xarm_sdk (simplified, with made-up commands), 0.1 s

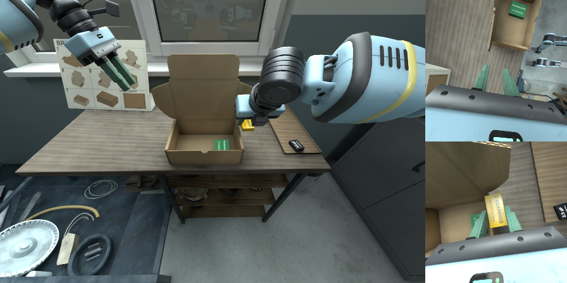R 609 -111 874, 53 4 -85, 6 -100 -1, 37. L 645 241 981, 0 -37 -93, -100 -1 0, 30. Base. Head 0 45. Camera 243 0 1148, 71 0 -71, 0 -100 0
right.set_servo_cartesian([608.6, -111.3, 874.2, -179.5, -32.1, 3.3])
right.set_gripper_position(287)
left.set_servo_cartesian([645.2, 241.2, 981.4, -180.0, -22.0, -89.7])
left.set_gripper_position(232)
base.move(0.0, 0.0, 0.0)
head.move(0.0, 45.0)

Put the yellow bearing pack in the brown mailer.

right.set_servo_cartesian([611.6, -52.1, 875.2, -179.5, -32.1, 1.3])
right.set_gripper_position(234)
left.set_servo_cartesian([645.0, 241.2, 981.6, -179.9, -22.0, -89.7])
base.move(-0.1, 0.0, 0.0)
